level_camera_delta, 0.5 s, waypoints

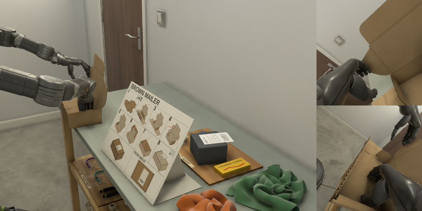R -358 734 1587, 0 100 1, -28 -1 96, 51, tips 16 13 125, 21 79 125, 3 80 125, -12 80 122, -28 82 109. L -396 611 1808, 31 94 13, -88 34 -35, 50, tips 15 -14 125, 21 -78 125, 4 -79 125, -12 -80 122, -28 -82 109. Base. Camera 1571, 0 39 92, 100 1 0

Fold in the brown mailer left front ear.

R498512498502499501485t496505500i500500500r500500500l500500500 L428505474497510509501t500500500i500499500m500500500r500500500l500500500 B500500500
